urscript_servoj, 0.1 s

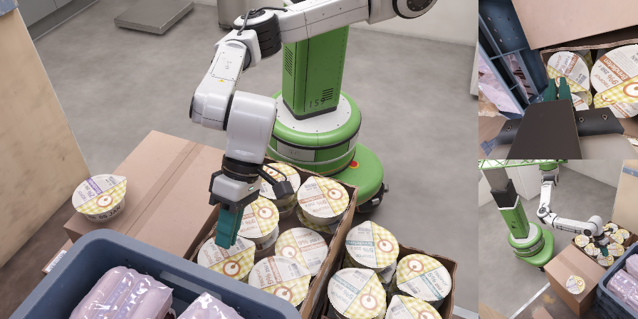R joints 98 82 -78 73 -113 71 -67, 690 -582 423, 32 -38 -86, -56 66 -50, 8. Torso joints 330. Camera 1113 -672 1036, -69 20 -70, 34 94 -6
servoj([1.7142, 1.4309, -1.3634, 1.2689, -1.9741, 1.2377, -1.1641])
rq_move(232)
set_torso([0.330])

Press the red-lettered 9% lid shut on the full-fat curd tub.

servoj([1.7627, 1.4830, -1.3401, 1.3689, -1.9353, 1.3019, -1.1186])
rq_move(124)
